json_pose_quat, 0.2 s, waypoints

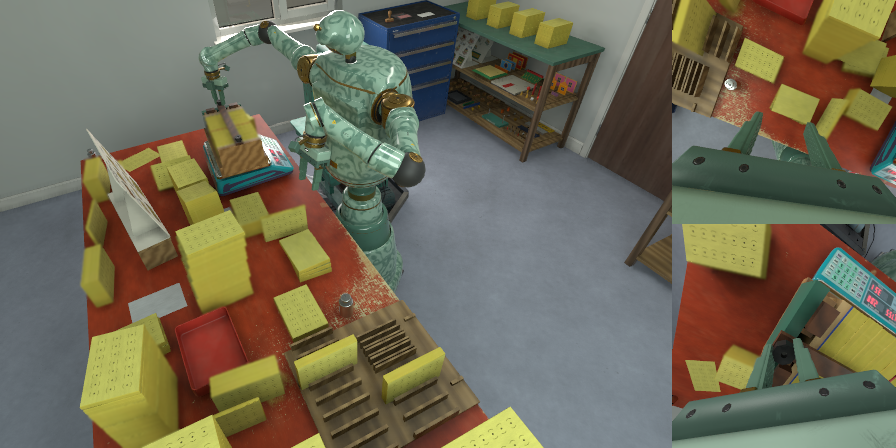R 295 -694 283, 0 0 -100, -51 86 0, 27. L 409 242 410, 25 0 -97, 0 -100 0, 58. Base. Camera 920 1107 1156, -42 -60 -68, -80 60 -4
{"right": {"position": [0.295, -0.694, 0.283], "rotation": [0.002, 0.263, -0.965, 0.000], "gripper": 0.027}, "left": {"position": [0.409, 0.242, 0.410], "rotation": [0.000, -0.992, -0.002, -0.126], "gripper": 0.058}, "base": [0.000, 0.000, 0.000]}

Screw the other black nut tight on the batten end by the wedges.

{"right": {"position": [0.295, -0.693, 0.283], "rotation": [0.006, 0.259, -0.966, -0.003], "gripper": 0.000}}
